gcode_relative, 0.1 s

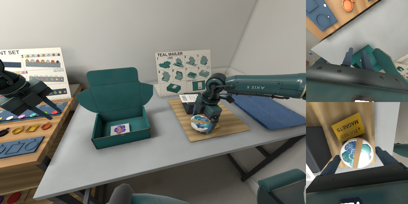R 427 -332 56, 0 0 -100, -100 -3 0, 107. L 500 277 174, 20 -18 -96, 70 -66 27, 26. Base. Camera 114 -19 461, 77 -18 -61, -22 -97 0

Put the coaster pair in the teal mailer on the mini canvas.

T1 G91 G1 X0.1 Y0.4 Z-0.9
